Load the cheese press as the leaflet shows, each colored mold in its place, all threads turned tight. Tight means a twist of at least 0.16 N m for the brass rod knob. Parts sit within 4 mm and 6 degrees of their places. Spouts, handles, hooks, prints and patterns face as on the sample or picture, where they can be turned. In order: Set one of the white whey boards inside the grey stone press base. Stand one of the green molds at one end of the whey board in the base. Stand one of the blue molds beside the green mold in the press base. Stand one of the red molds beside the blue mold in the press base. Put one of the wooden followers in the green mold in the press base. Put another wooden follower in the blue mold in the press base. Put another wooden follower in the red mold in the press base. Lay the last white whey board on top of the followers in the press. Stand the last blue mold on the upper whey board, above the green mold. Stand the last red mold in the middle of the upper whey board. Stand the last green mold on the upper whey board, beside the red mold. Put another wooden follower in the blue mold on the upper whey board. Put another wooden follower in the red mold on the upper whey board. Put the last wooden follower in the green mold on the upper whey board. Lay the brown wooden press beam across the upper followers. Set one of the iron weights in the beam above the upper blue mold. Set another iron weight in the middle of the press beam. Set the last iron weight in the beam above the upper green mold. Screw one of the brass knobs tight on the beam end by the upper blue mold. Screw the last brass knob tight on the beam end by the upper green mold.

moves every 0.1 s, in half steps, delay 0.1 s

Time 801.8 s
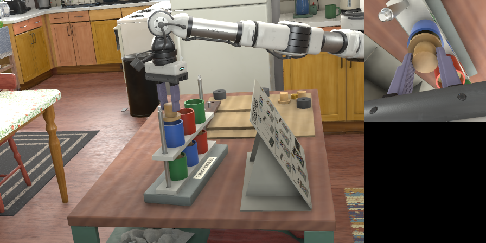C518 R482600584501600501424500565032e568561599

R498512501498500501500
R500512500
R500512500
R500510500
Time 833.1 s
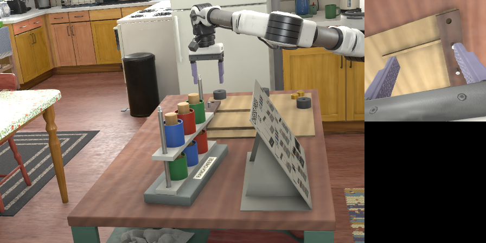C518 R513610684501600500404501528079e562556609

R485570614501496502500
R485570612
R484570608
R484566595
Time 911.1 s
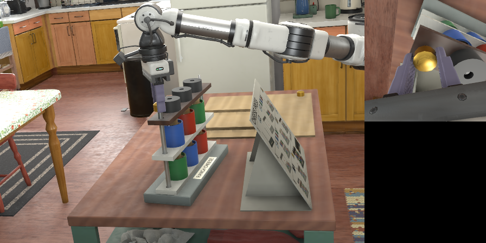C518 R476594568501600501476499597031e563558572

hold
hold
R501502502500500500510
R501502502500500500508
hold
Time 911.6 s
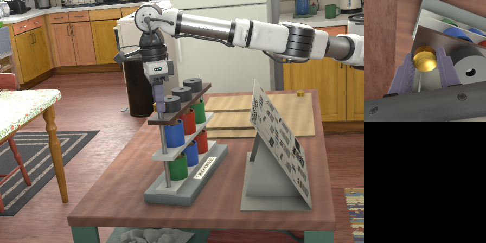C518 R476594568501600501481499598031e563558572

hold
R500500500500498500500
R499498498500476500500
R499498498500446500500
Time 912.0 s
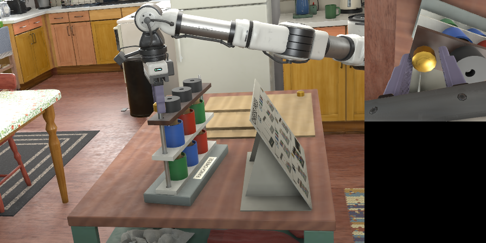C518 R476595568501600501480499598039e563558572

R500500500500416500500
R500500500500396500500
R500500500500386500500
R500500500500384500500
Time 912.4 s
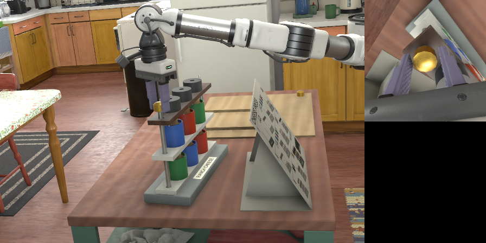C518 R476594568501600501428500569039e563558572

R500500500500384500500
R500500500500382500500
R500500500500382500500
R500500500500382500500
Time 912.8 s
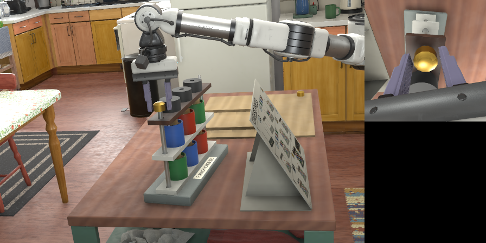C518 R476594568501600501400501495039e563557572

R500500500500382500500
R500500500500384500500
R500500500500384500500
R500500500500382500500
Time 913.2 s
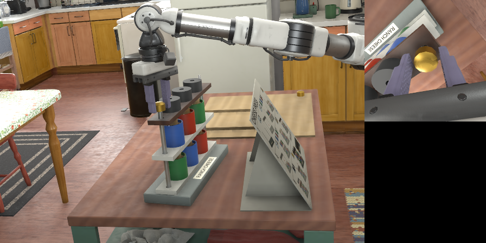C518 R476595568501600501435501424039e563556572

R500500500500382500500
R500500500500384500500
R500500500500384500500
R500500500500382500500
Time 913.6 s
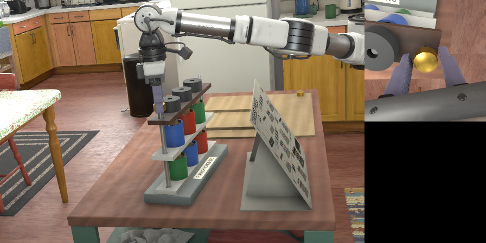C518 R476595568501600501510501400039e564555572

R500500500500382500500
R500500500500382500500
R500500500500384500500
R500500500500384500500
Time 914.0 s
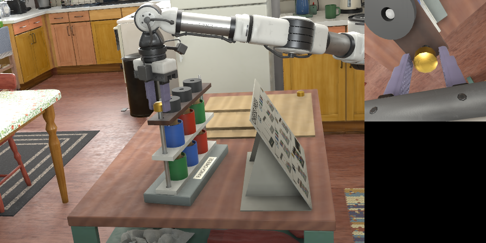C518 R476595568501600501579500439039e564555572

R500498500500382500500
R500498500500382500500
R500500500500382500500
R500500500500384500500
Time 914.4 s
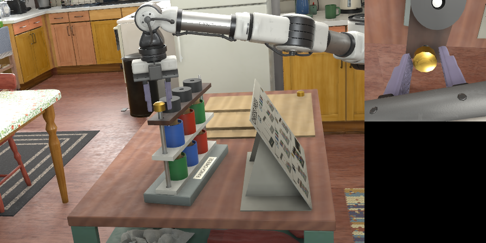C518 R476594568501600501599499516039e564553573

R500500500500384500500
R500500500500384500500
R500500500500396500500
R500500500500412500500
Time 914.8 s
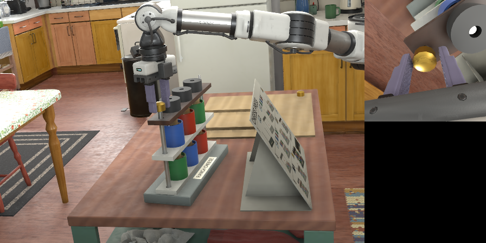C518 R476595568501600501557499582039e565552573

R500500500500444500500
hold
R500500500
hold
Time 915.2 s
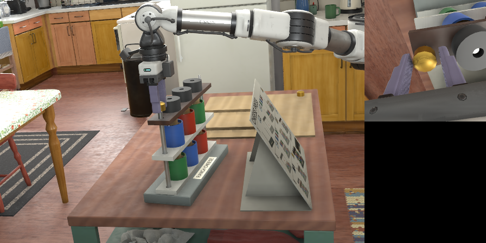C518 R476595568501600501528499596039e565551573

hold
R500500500500500500489
hold
hold
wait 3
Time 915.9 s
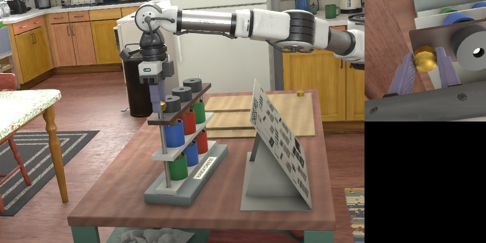C518 R476595568501600501528499596031e565551573

R501500502500510500500
R501500502500538500496
R501500502500568500500
R501500502500596500500
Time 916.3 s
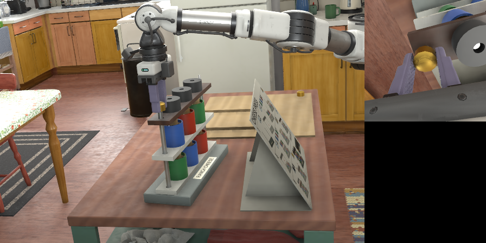C518 R476595568501600501543499590030e565551573

R501500502499610498500
R501500502499618498500
R501500502500608500500
R501500502500580500500
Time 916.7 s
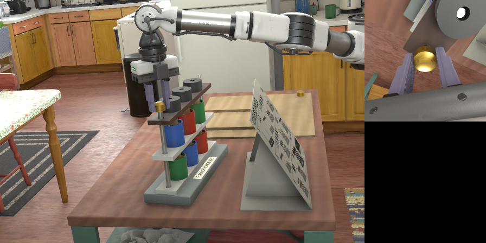C518 R476595568501600501593499537030e564553573

R501500502500554500500
R501500502500542500500
R501500502500540500500
R501500502500540500500
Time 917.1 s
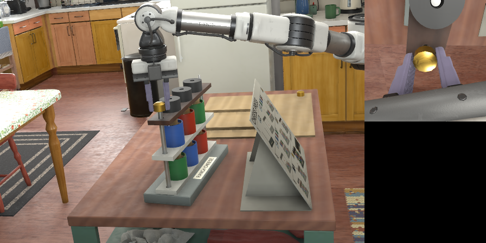C518 R476595568501600501600499500030e564553573

R501500502500550500500
R501500502500578500500
R501500502500592500500
R501500502500576500500
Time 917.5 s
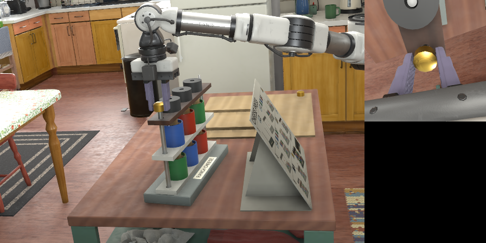C518 R476595568501600501591500458030e564554572

R502500501500554500500
R502500501500542500500
R502500501500540500500
R502500501500540500500
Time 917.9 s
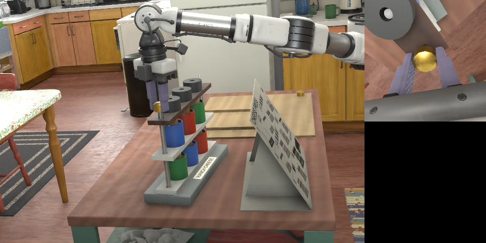C518 R476595568501600501569500427030e564554572

R502500501500540500500
R502500501500538500500
R502500501500538500500
R502500501500540500500
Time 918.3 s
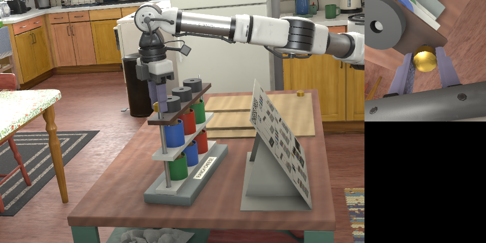C518 R476595568501600501547500412030e564555572

R502500501500540500500
R502500501500540500500
R502500501500550500500
R502500501500578500500
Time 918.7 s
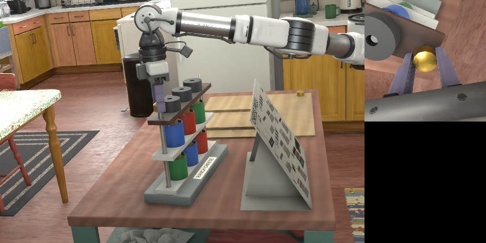C518 R476595568501600501520501402030e564555572

R502502501500604500500
R502502501500616500500
R502502501500618500500
R502502501500618500500
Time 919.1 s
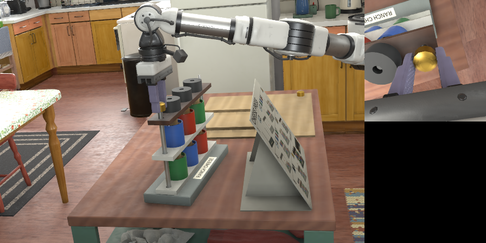C518 R476595568501600501453501412030e564556572

R502502501500618500500
R502502501500618500500
R502502501500618500500
R502502501500618500500
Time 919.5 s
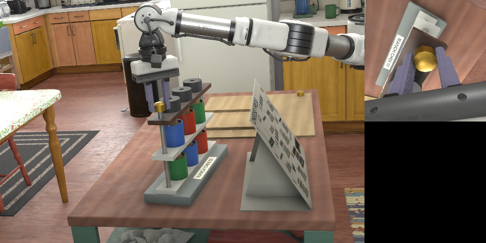C518 R476595568501600501404501474030e563557572

R502502501500606500500
R502502501500580500500
R502502501500554500500
R502502501500542500500
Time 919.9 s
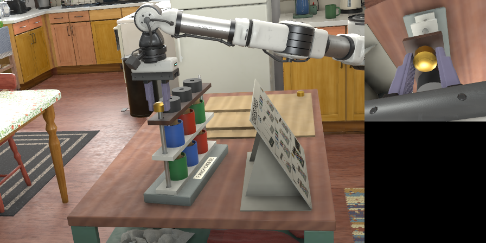C518 R476595568501600501407501537030e563557572

R502502501500540500500
R502502501500540500500
R501502502500550500500
R501502502500578500500
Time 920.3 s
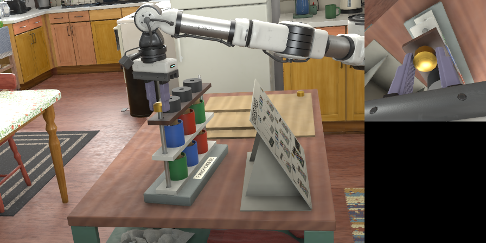C518 R476595568501600501421500561030e563557572

R501502502502598499500
R502502501502596499500
R502502501500572500500
R501502502500540500500
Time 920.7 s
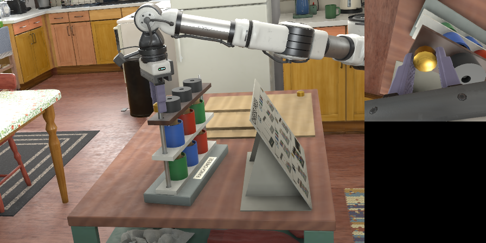C518 R476595568501600501470500596030e563558572

hold
hold
R500500500
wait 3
R500500500500500500510
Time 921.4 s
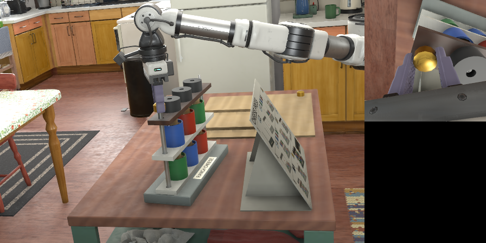C518 R476595568501600500481500598030e563558572

R500500500500500500508
hold
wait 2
R500500500500482500500
R501502502500452500500
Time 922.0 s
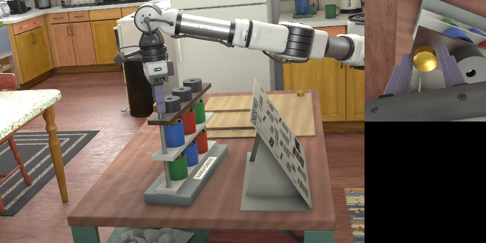C518 R476595568501600501481500598038e563558572

R501502502500422500500
R502500499500400500500
R502500499500388500500
R500500500500384500500
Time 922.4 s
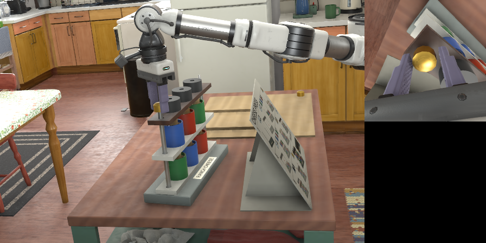C518 R476595568501600501438500579038e563558572

R498500501500382500500
R500500500500382500500
R500500500500382500500
R500500500500384500500
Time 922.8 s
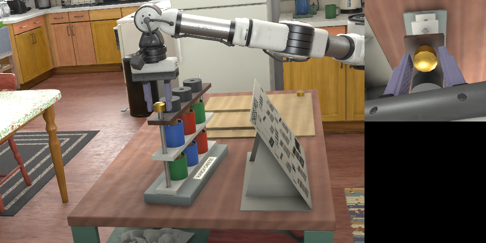C518 R476595568501600501400501509038e563557572

R500500500500384500500
R500500500500384500500
R500500500500382500500
R500500500500382500500
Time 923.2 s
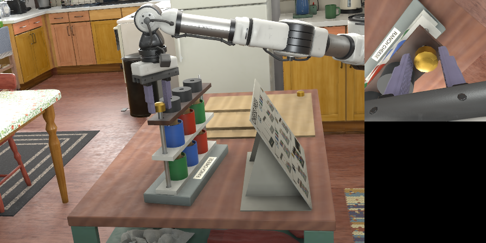C518 R476595568501600501424502435038e563556572

R500500500500382500500
R500500500500384500500
R500498500500384500500
R500498500500382500500
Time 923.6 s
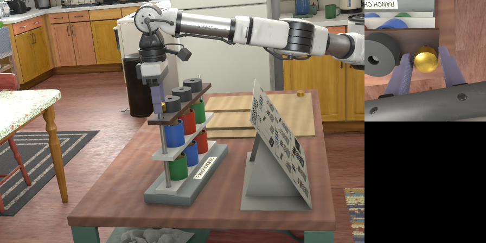C518 R476595568501600501496501400038e564556572

R500500500500382500500
R500502500500384500500
R500500500500384500500
R500498500500382500500
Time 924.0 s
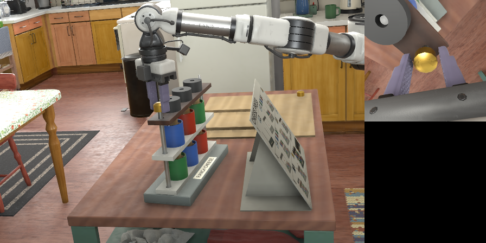C518 R476595568501600501570500428038e564555572

R500500500500382500500
R500500500499382498500
R500500500499384498500
R500498500500384500500
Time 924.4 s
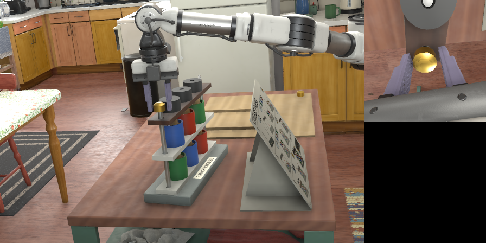C518 R476595568501600501600499501038e564553572

R500500500500384500500
R500500500500382500500
R498500501500392500500
R500500500500408500500
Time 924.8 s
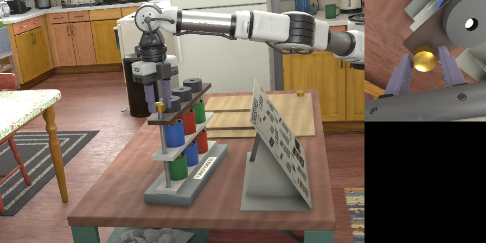C518 R476595568501600501568499573038e564552573

R500500500500438500500
R500500500500470500500
hold
hold
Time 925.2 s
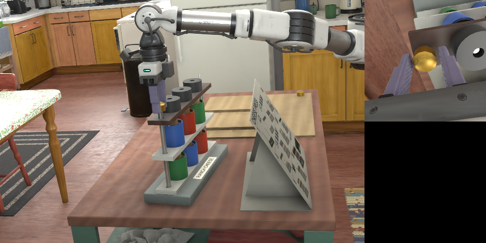C518 R476595568501600501529499596038e565551573

R500500500500502500488
hold
R500500500500500500500
hold
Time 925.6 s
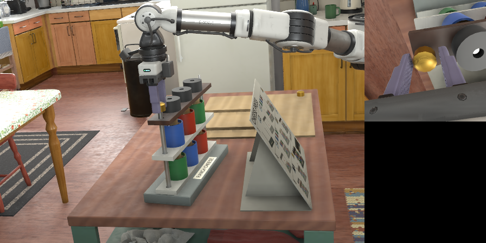C518 R476595568501600501528499596038e565551573

hold
hold
hold
R502500499500518500500
R502500499500546500500
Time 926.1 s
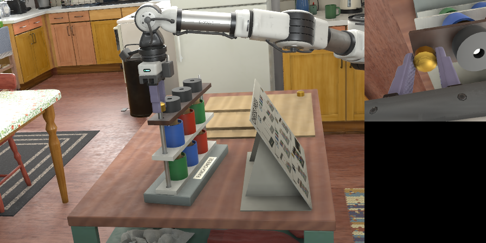C518 R476595568501600501528499596030e565551573

R502500501500578500500
R502500501500602500500
R502500501500596500500
R502500499500570500500
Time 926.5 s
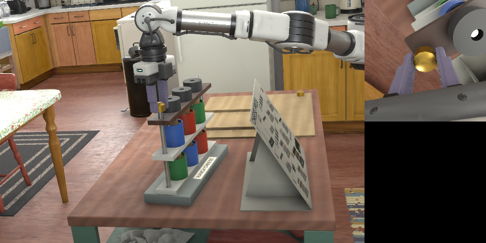C518 R476595568501600501568499573030e565552573

R502500499500548500500
R502500499500540500500
R502500499500540500500
R502500499500540500500
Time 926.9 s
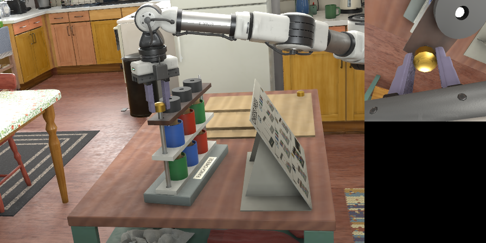C518 R476595568501600501591499541030e564553573

R502500499500558500500
R502500499500588500500
R502500499500592500500
R500500500500570500500
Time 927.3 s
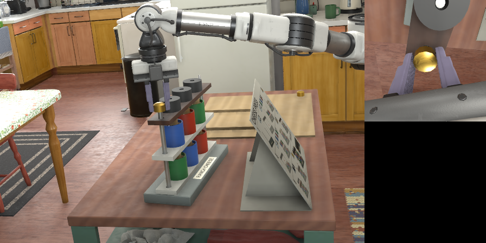C518 R476595568501600501600499501030e564553573

R500500500500548500500
R500500500500540500500
R500500500500540500500
R500502500500540500500
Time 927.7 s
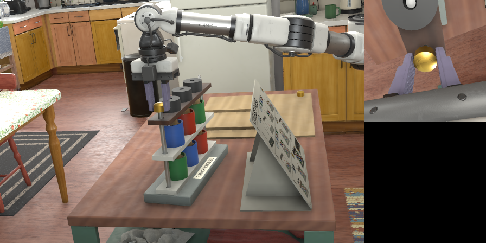C518 R476595568501600501592499461030e564554573

R500502500500558500500
R500502500500586500500
R500502500500588500500
R500502500500568500500
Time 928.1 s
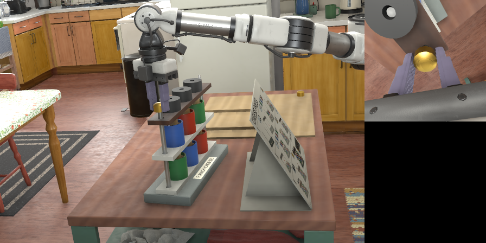C518 R476595568501600501569500427030e564555572

R500502500500548500500
R500502500500540500500
R500502500500538500500
R500502500500538500500
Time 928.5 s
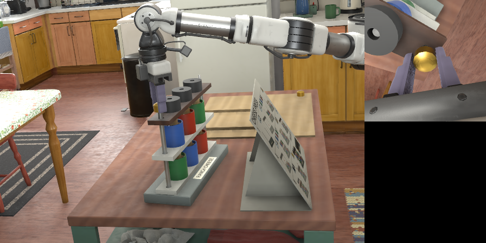C518 R476595568501600501535500406030e564555572

R500502500500558500500
R500502500500586500500
R501502502500590500500
R501502502500568500500
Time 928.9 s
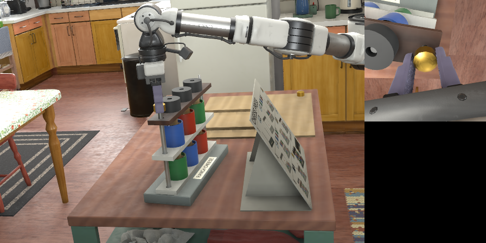C518 R476595568501600501494501400030e564555572

R501502502500548500500
R501502502500540500500
R501502502500538500500
R501502502500538500500
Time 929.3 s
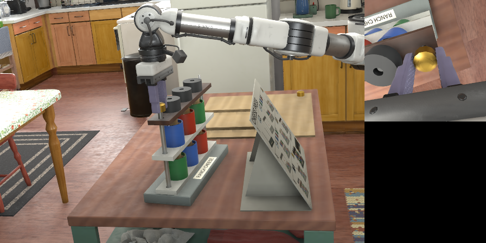C518 R476595568501600501456501410030e563556572

R501502502500558500500
R501502502500586500500
R501502502500608500500
R501502502502616499500
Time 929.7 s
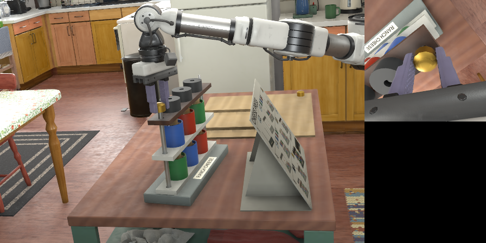C518 R476595568501600501424501435030e563556572

R501502502502600499500
R501502502500570500500
R501502502500548500500
R501502502502540499500
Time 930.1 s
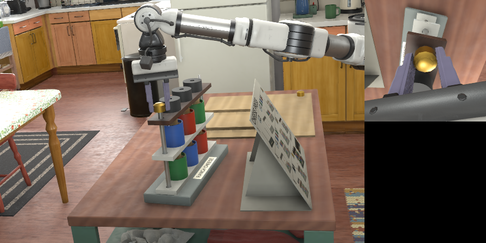C518 R476595567501600500400501496030e563557572

R501502502502538499500
R502502501500538500500
R502502501500558500500
R502502501500588500500
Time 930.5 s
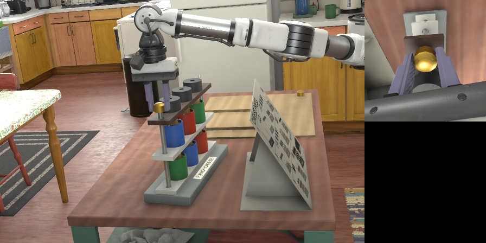C518 R476595567501600501403501523030e563557572

R502502501500608500500
R502502501502616499500
R502502501502608499500
R502502501500592500500
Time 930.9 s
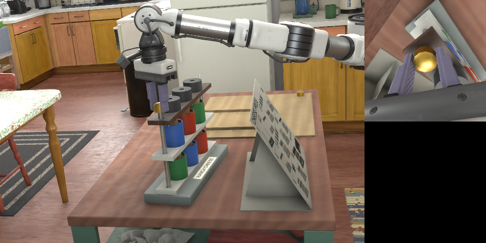C518 R476595568501600501439500579030e563558572

R502502501500562500500
R502502501502530499500
hold
hold
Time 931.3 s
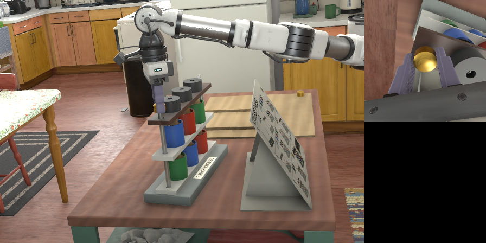C518 R476595568501600501481499598030e563558572

R500500500500500500500
hold
hold
hold
hold
R500500500500500500510
R500500500500500500508
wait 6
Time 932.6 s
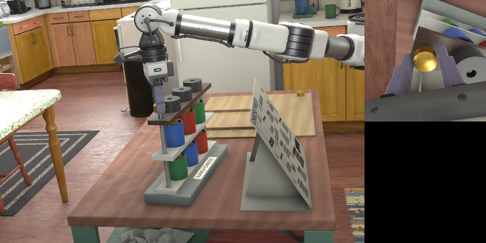C518 R476595568501600501482500598038e563558572

R500500500500486500500
R502502501500458500500
R502502501500428500500
R502502499500402500500
